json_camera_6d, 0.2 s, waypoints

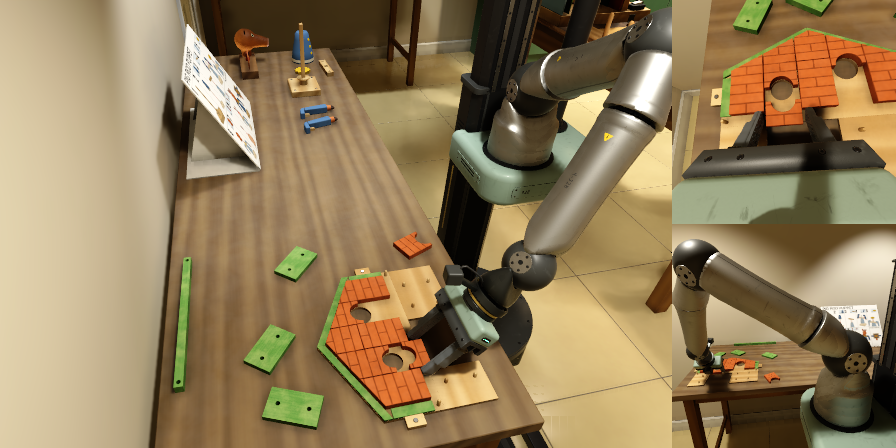R 146 211 795, -64 67 38, -20 -62 76, 60. Base. Camera 690, 0 -77 -63
{"arm": {"position": [0.146, 0.211, 0.795], "rotation": [-0.741, -0.409, -0.532, -0.202, -0.620, 0.758], "gripper": 0.060}, "base": [0.000, 0.000, 0.000]}

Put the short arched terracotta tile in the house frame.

{"arm": {"position": [0.145, 0.211, 0.795], "rotation": [-0.739, -0.401, -0.542, -0.217, -0.620, 0.754], "gripper": 0.058}, "base": [-0.001, 0.000, 0.000]}
